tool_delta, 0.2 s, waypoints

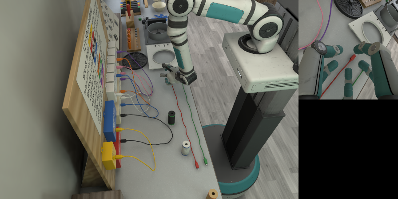R 68 936 996, -37 59 72, 93 25 27, 46, tips 0 -31 146, 29 -9 147, 18 25 146, -18 25 147, -30 -9 147. Base. Camera 1059, -4 76 65, 100 5 0

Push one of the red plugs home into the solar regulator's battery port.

R502519539487501509501t500500500i500500500m500501500r500500500l500500500 B500500500
